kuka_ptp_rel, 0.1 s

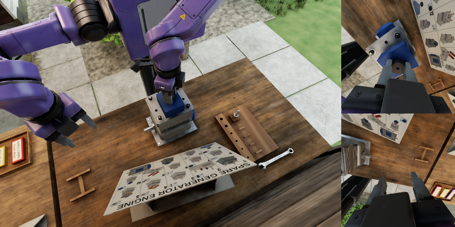R joints 155 87 44 120 -28 -134 58, 388 -383 1126, 0 0 -100, 42 -91 0, 60. L joints 139 -6 63 98 -19 -72 144, 353 -103 1070, 1 0 -100, 72 -69 0, 30. Torso joints 798. Base. Camera 643 -215 1539, -43 16 -89, 42 91 -4

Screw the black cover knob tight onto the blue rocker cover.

R: PTP_REL {A1 0.05, A2 0.08, A3 0.02, A4 0.06, A5 0.08, A6 -0.13, A7 0.12}
L: PTP_REL {A1 -2.41, A2 0.98, A3 1.84, A4 -0.02, A5 -2.04, A6 -2.23, A7 -8.85}
L: GRIP(24.0)
